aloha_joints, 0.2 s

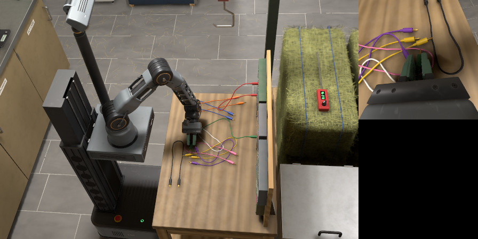R joints -28 47 117 -57 67 -16, 404 20 23, 4 -85 -52, -100 -5 1, 17. Torso joints 524. Base. Camera 699 -1162 1812, -17 59 -79, 98 14 -10
[-0.491, 0.824, 2.035, -0.995, 1.164, -0.285, 0.18, 0.524, 0.000, 0.000, 0.000]

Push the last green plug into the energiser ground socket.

[-0.479, 0.846, 2.003, -0.956, 1.187, -0.288, 0.19, 0.524, 0.000, 0.000, 0.000]
